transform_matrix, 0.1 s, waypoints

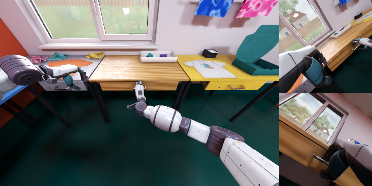R 922 8 683, 85 0 -53, 53 0 85, 48, tips 21 24 154, 28 94 154, 6 92 155. L 737 364 880, 30 -7 -95, -92 24 -31, 47, tips 21 -24 153, 30 -92 155, 6 -92 155. Base. Head 0 42. Camera 266 0 1221, 74 0 -67, 0 -100 0
right matrix: -0.002 0.532 0.846 0.922 1.000 -0.003 0.004 0.008 0.004 0.846 -0.532 0.683; gripper: 0.048; thumb: 0.021 0.024 0.154; index: 0.028 0.094 0.154; middle: 0.006 0.092 0.155
left matrix: -0.254 -0.920 0.300 0.737 -0.967 0.244 -0.069 0.364 -0.010 -0.307 -0.952 0.880; gripper: 0.047; thumb: 0.021 -0.024 0.153; index: 0.030 -0.092 0.155; middle: 0.006 -0.092 0.155
base: 0.000 0.000 0.000
head: 0.001 0.732

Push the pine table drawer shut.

right matrix: -0.003 0.534 0.846 0.907 1.000 0.000 0.003 0.008 0.001 0.846 -0.534 0.693; gripper: 0.070; thumb: 0.021 0.014 0.153; index: 0.029 0.112 0.154; middle: 0.006 0.102 0.154
left matrix: -0.254 -0.920 0.300 0.738 -0.967 0.245 -0.069 0.364 -0.010 -0.307 -0.952 0.880; gripper: 0.063; thumb: 0.021 -0.015 0.153; index: 0.030 -0.100 0.155; middle: 0.006 -0.101 0.155
head: -0.005 0.735
